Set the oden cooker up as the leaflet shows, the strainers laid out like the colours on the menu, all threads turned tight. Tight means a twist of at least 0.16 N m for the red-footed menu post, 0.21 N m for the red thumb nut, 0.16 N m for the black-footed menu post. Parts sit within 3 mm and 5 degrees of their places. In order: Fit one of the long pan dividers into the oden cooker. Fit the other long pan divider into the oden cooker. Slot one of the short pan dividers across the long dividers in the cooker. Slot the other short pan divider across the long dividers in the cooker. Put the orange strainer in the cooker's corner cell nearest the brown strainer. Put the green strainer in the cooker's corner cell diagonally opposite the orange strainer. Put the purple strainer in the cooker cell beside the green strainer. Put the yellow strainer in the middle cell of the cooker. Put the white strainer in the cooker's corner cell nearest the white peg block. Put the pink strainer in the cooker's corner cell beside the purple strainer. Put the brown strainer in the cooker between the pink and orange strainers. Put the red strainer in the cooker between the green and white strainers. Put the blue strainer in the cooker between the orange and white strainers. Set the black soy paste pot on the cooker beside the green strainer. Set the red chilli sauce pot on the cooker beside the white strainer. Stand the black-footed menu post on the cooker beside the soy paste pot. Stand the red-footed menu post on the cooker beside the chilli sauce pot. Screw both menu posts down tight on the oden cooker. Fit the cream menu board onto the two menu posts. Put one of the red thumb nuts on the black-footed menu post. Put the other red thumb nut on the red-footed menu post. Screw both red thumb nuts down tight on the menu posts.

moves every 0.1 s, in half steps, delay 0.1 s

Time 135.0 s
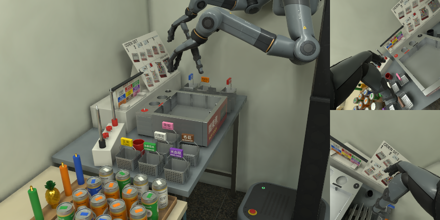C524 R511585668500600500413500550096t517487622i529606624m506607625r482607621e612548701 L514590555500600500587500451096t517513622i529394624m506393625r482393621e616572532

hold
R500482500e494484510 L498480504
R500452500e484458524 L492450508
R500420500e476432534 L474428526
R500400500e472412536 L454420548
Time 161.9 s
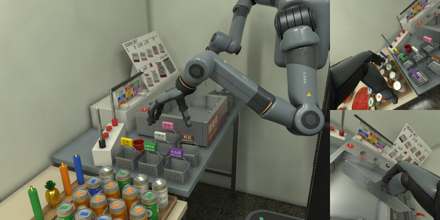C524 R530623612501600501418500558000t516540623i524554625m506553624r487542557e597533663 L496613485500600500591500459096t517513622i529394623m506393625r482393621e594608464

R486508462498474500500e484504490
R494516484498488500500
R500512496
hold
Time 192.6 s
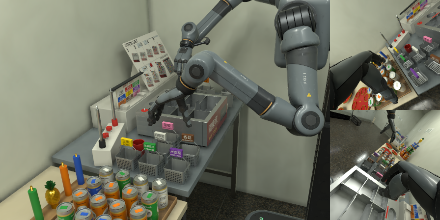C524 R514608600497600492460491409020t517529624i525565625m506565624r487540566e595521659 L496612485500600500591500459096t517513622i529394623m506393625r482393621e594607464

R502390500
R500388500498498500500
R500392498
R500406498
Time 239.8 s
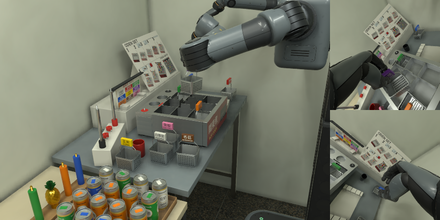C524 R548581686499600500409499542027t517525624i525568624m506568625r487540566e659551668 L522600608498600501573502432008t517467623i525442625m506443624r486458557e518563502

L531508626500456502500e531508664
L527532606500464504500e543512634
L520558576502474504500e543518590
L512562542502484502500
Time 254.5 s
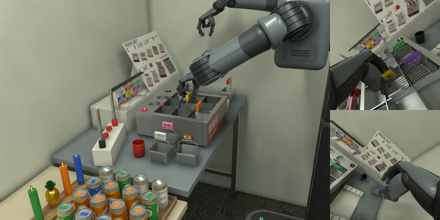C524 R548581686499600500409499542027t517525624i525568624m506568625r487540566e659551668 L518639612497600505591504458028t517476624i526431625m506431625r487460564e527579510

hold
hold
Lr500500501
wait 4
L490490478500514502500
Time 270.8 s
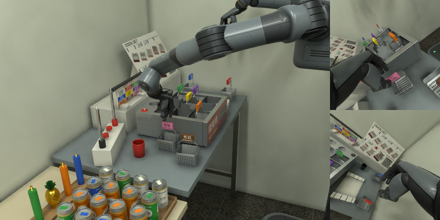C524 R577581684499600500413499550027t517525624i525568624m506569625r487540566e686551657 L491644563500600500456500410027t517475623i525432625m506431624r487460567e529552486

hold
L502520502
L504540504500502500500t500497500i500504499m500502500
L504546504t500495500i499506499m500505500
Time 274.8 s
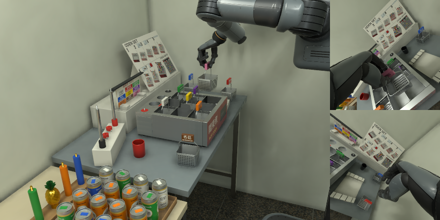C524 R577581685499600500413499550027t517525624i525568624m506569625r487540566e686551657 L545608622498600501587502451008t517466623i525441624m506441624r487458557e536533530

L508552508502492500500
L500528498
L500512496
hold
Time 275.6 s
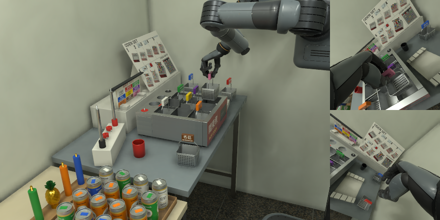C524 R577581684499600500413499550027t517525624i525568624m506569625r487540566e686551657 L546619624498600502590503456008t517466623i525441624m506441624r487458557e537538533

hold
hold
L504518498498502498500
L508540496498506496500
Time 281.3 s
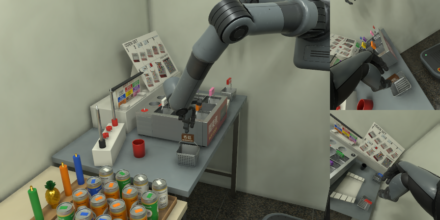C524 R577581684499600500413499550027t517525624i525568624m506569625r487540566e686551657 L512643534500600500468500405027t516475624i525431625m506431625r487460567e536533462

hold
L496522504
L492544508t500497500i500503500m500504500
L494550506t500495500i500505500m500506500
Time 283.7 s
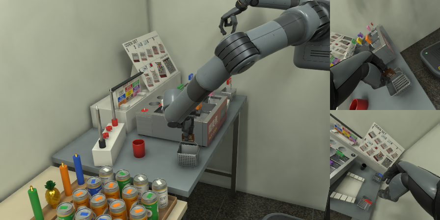C524 R577581684499600500413499550027t517525624i525568624m506569625r487540566e686551657 L511653535500600500468500405008t517466623i525441624m506443625r487458557e542555456

L500502500e518536488
Le520540490
Le522544492
Le524544492
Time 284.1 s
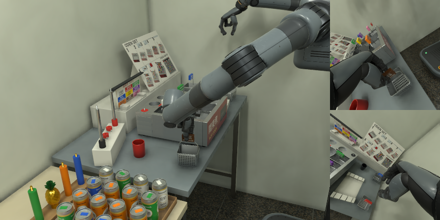C524 R577581684499600500413499550027t517525624i525568624m506569625r487540566e686551657 L510653535500600500467500405008t517466623i525441624m506443625r487458557e546564453

L502502502e524546496
Le526548498
Le526548502
L502502502e528552506
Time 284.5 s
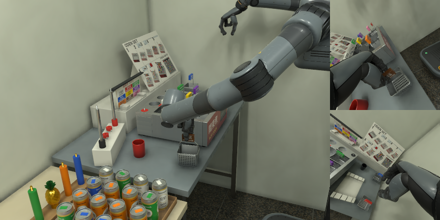C524 R577581684499600500413499550027t517525624i525568624m506569625r487540566e686551657 L510653535499600500468500405007t517466623i525441624m506443625r487458557e552574452

L502502504e530554510
Le532556514
L502502504e532554518
Le532554524
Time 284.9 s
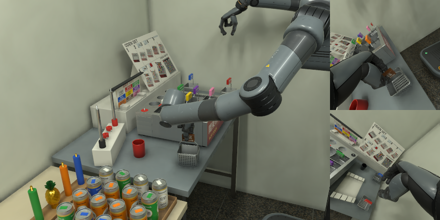C524 R577581684499600500413499550027t517525624i525568624m506569625r487540566e686551657 L510653534499600500468500405007t517466623i525441624m506443625r487458557e559586454

L502502504500502498500e534554530
L502480504e522534518
L502444504e504502498
L498406504e490478482
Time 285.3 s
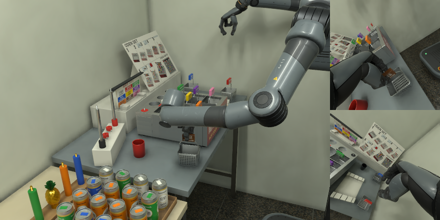C524 R577581684499600500413499550027t517525624i525568624m506569625r487540566e686551657 L510650534500600500468500405008t517466623i525441624m506443625r487458557e564592457

L500382502500500500500t500484495r500499499e482466478
L500372502e478464480
L500370504500498500500e474462486
L506378520500490500500e476468494
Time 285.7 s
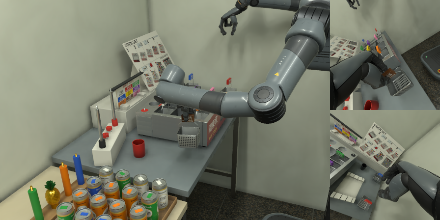C524 R577581684499600500413499550027t517525624i525568624m506569625r487540566e686551657 L510624535500600500468500405008t516466623i525442624m506443625r486457556e560584453

L514384540500478500500
L522410560498464500500
L528444574498454500500
L532472582500450500500
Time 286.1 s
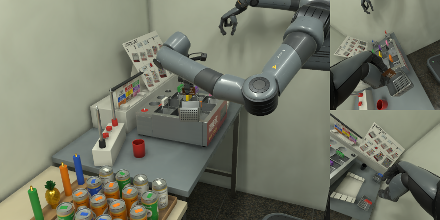C524 R577581684499600500413499550027t517525624i525568624m506569625r487540566e686551657 L514602545499600499488499401008t516466623i525442624m506443625r486457556e555580454

L532488584502450500500e484512530
L528496572502456500500
L520500552502468500500
L516500540502478500500e504538542
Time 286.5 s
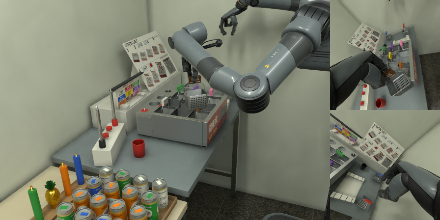C524 R577581684500600500413499550027t517525624i525568624m506569625r487540566e686551657 L521600561500600500522500402008t516466623i525442624m506443625r486457556e551582460

L514500536500480500500e534590580
L516500536500478500500e553602600
L520500544500474502500e569594618
L522498556500468502500e583582638
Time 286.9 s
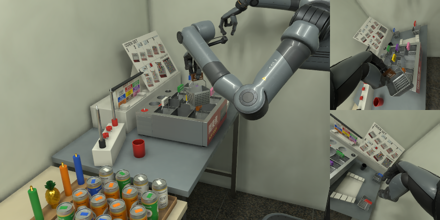C524 R577581684500600500413499550027t517525624i525568624m506569625r487540566e686551657 L524600569500600501538501408008t516466623i525442624m506443625r486457556e561601481

L526498562500464500500t502484495e593560643
L522498552500470500500e579534614
L512498526e540512556
L502500504498496502500
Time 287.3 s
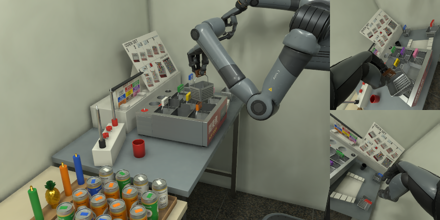C524 R577582685499600500413499550027t517525624i525568624m506569625r487540566e686551657 L529600581501600501558501419008t516466624i525441624m506443625r486457556e577610504

L498500496
hold
hold
hold
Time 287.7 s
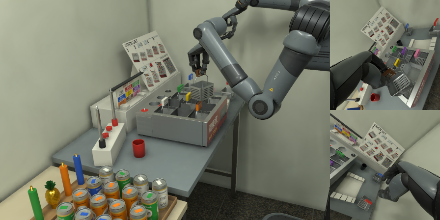C524 R577581684500600500413499550027t517525624i525568624m506569625r487540566e686551657 L528600580500600500559500419008t516466624i525441624m506443625r486457556e577610504

hold
hold
L502500498
hold
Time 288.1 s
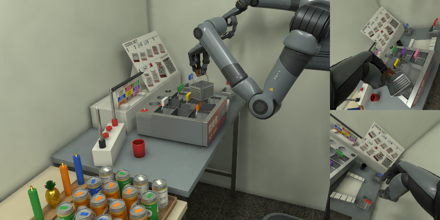C524 R577581684499600500413499550027t517525624i525568624m506569625r487540566e686551657 L528600581500600500559500419008t516466624i525441624m506443625r486457556e577610504

hold
L500498502
hold
B503500500
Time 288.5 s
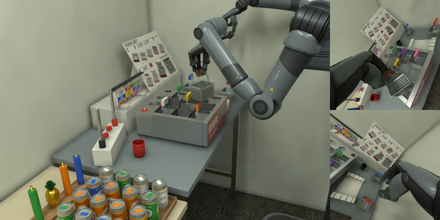C524 R577581684499600500413499550027t517525624i525568624m506569625r487540566e686551657 L529600581500600500559500419008t516466624i525441624m506443625r486457556e577610504

B513500500
B521500501
L494504504500500498500 B520500503
hold
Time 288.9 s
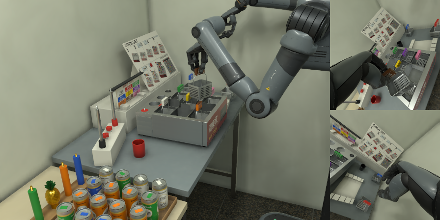C524 R573581687499600501414499550027t517525624i525568624m506569625r487540566e681551660 L524600584499600500558501419008t516466624i525441624m506443625r486457556e571610508

hold
hold
hold
hold
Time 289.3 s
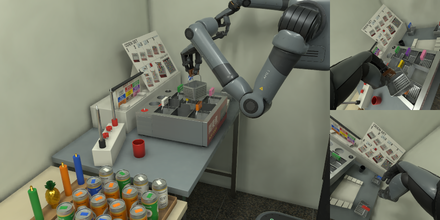C524 R570581687499600501413499549027t517525624i525568624m506569625r487540566e679551661 L523600583500600501560501420008t516466624i525441624m506443625r486457556e571610507

hold
hold
hold
hold
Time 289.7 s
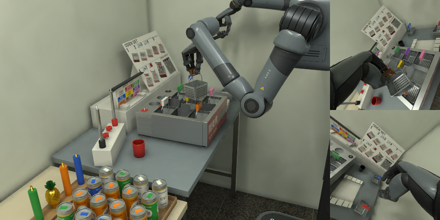C524 R570582688500600500413500550027t517525624i525568624m506569625r487540566e680551661 L522600585500600500559500419008t516466624i525441624m506443625r486457556e571610507

L504496496
L502496500500504500500
L500490506500516500500e478492494
L502486508500530500500e458484482
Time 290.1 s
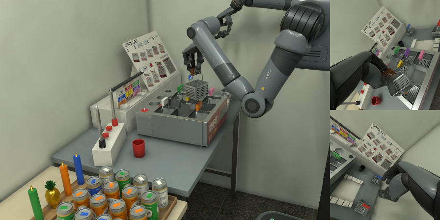C524 R571581688499600500413499550027t517525624i525568624m506569625r487540566e680551660 L523599584500600501557500418008t516466624i525441624m506443625r486457556e569609507

L506490508500540500500e448478474
L508498508500546498500e458482480
L510500510502548498500
L510500512502550500500
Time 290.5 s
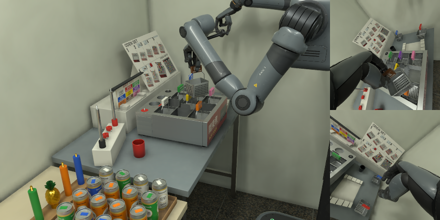C524 R570581688499600500413499550027t517525624i525568624m506569625r487540566e680551660 L524598586500600500529500404008t516466624i525441624m506443625r486457556e560605504

L508502512502550500500
L508500512500550498500
L508500510500548498500
L508500510502548500500
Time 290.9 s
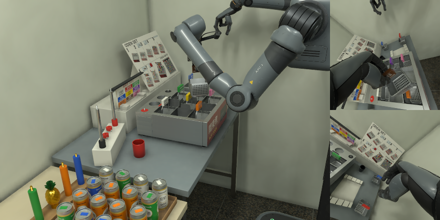C524 R570581688499600500413499550027t517525624i525568624m506569625r487540566e680551661 L526598589500600500491501400008t516466624i525441624m506443625r486457556e555602506

L510502510502548500500e466474504
L510502512500548500500e460468502
L508502512500550500500e456464502
L508500510500548498500e454460502
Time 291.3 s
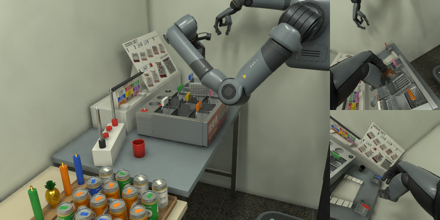C524 R570581688499600500413499550027t517525624i525568624m506569625r487540566e680551661 L528598592500600501455501411008t516466624i525441624m506443625r486457556e547596507

L508500510500548498500e456456504
L508500510500548500500e458452508
L508502510502548500500e462452512
L508502510502548498500e466450516
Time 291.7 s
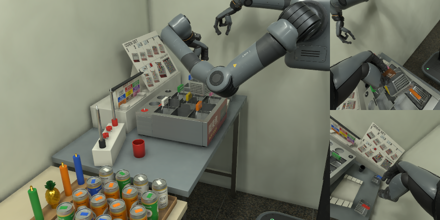C524 R570581688499600500413499550027t517525624i525568624m506569625r487540566e680551661 L530599594500600501425501434008t516466624i525441624m506443625r486457556e538585509

L508500510500548498500e470450522
L508500512500548500500e472448528
L508500512500548500500e476448530
L508500510500548500500e480448534
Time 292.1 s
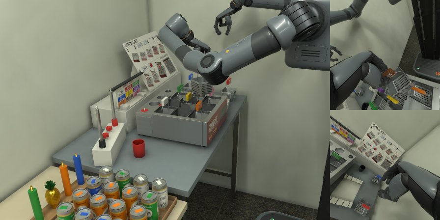C524 R570581688499600500413499550027t517525624i525568624m506569625r487540566e680551661 L532599597501600501406501466008t516466624i525441624m506443625r486457556e531574515

L508500510502548500500e486452536
L508500512502548500500e490450540
L510500512500548500500e494448542
L508500512500548500500e498450544
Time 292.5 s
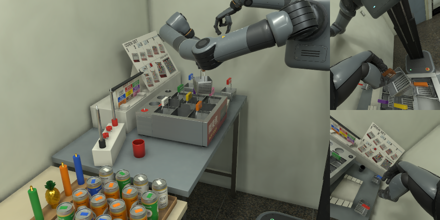C524 R570581688499600500413499550027t517525624i525568624m506569625r487540566e680551661 L534600599501600501400501502008t516466624i525441624m506443625r486457556e529563523

L508502512500550500500e504454542
L508512510500546500500e506460542
L508538508500538500500e510474536
L506558506502528500500e512496526
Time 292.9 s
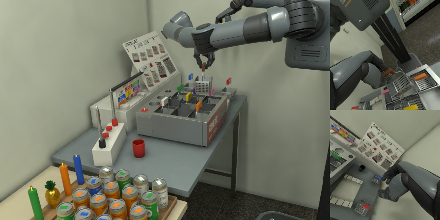C524 R571581688499600500413499550027t517525624i525568624m506569625r487540566e680551661 L536602602501600500407501537008t516466624i525442624m506443625r486457556e531555532

L502552502502514500500
L500534500500504500500
L500516500
hold
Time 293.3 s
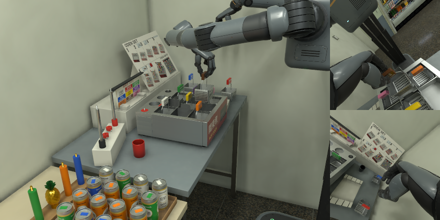C524 R570581688499600500413499550027t517525624i525568624m506569625r487540566e680551661 L537612603502600501411501546008t516466624i525441624m506443625r486457556e532556535

hold
hold
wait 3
L498498498
hold
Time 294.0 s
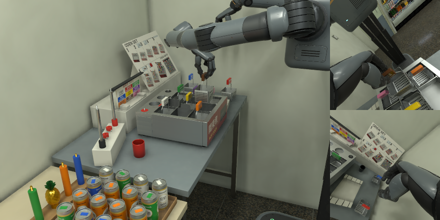C524 R570581688499600500413499550027t517525624i525568624m506569625r487540566e680551661 L537612603501600501411501546008t516466624i525441624m506443625r486457556e532556534

hold
L508514504502502500500
L514530506504504498500
L510546504
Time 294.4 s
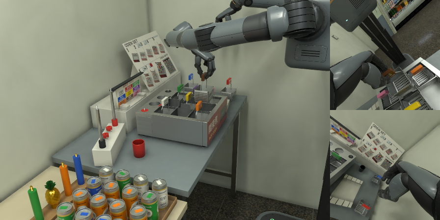C524 R570581688499600500413499550027t517525624i525568624m506569625r487540566e680551661 L538614603502600502412500547008t516466624i525441624m506443625r486457556e533558535

L502556502
L500560502
L500560502
L502560502
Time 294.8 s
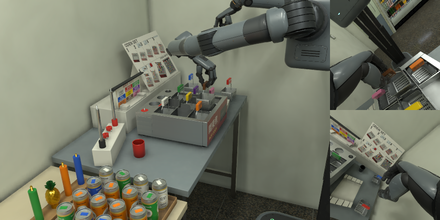C524 R570581688499600500413499550027t517525624i525568624m506569625r487540566e680551661 L538627604502600502412501548008t516466624i525441624m506443625r486457556e536563537

L502558500
L500546500
L500532500
L500516500
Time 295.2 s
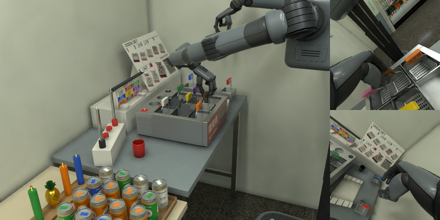C524 R570581688499600500413499550027t517525624i525568624m506569625r487540566e680551661 L538638604502600502412501548008t516466624i525442624m506443625r486457556e540567540

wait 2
L500500500t502488496i500506498m500506497
Lt501496499i500502499m500502499
Lt500501500i500499500m500499500
Lt500501500i500499500m500499500
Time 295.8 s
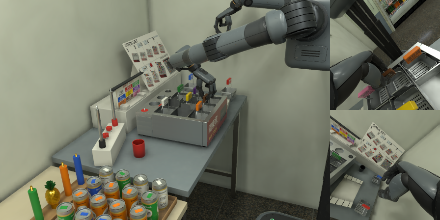C524 R570581688499600500413499550027t517525624i525568624m506569625r487540566e680551661 L538640604502600502412501548011t517468624i525440624m506441625r486457556e540567540

Lt500502500i500498500m500498500
Lt500502500i500498500m500498500
Lt500505500i501495500m500493500r500501502
Lt500506500i501493500m500491499r500501505
Lr500501505
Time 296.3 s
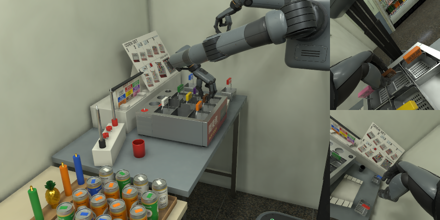C524 R570581688499600500413499550027t517525624i525568624m506569625r487540566e680551661 L538640604502600502412501548019t517472624i525436624m506436625r487458557e540567540

Lr500501505
Lm500499500r500501505
Li500499500r500501504
Lr500501503
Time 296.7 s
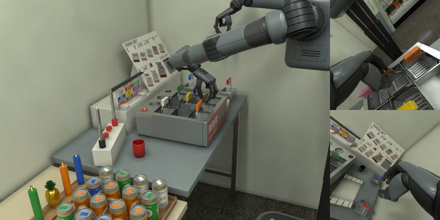C524 R570581688499600500413499550027t517525624i525568624m506569625r487540566e680551661 L538640604502600502412501548027t516475624i525432624m506431624r487459564e540567540

hold
hold
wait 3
L500468500
L500434500
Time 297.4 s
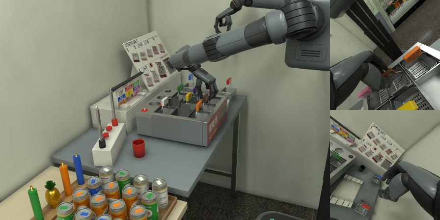C524 R570581688499600500413499550027t517525624i525568624m506569625r487540566e680551661 L538637604502600502412501548027t516475624i525431624m506431625r487460566e539566540

L500410500
L500400500
L500398500
L500398500
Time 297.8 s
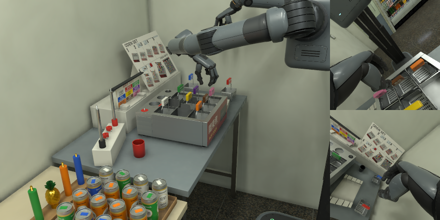C524 R570581688499600500413499550027t517525624i525568624m506569625r487540566e680551661 L538616604502600503412500548027t516475624i525431624m506431625r487460566e533558536

L500398500e484450492
L500398500e486440494
L500414500e490440500
L500430500e494448500
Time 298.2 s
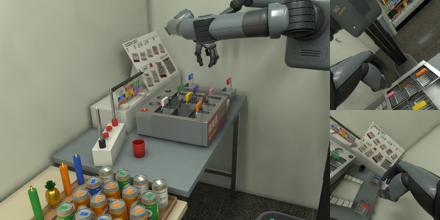C524 R570581688499600500413499550027t517525624i525568624m506569625r487540566e680551661 L538595604502600503412500548027t516475624i525431624m506431625r487460566e530546534

L500462500e498470498
L500488500
hold
hold
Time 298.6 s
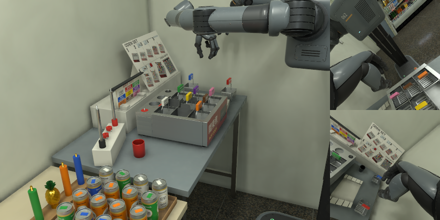C524 R570581688499600500413499550027t517525624i525568624m506569625r487540566e680551661 L538590604502600502412501548027t516475624i525431624m506431625r487460566e530542534

hold
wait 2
L504502504502498498500
L508502508508496494500
L514502514512494490500
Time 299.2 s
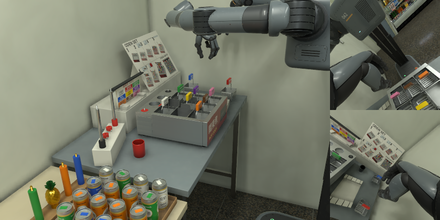C524 R571581688499600500413499550027t517525624i525568624m506569625r487540566e680551661 L539590605504600505412501547027t516475624i525431624m506431625r487460566e530543534

L522502520518492488500
L528502526522490484500e492510484
L530496532526486480500
L534488538530482476500
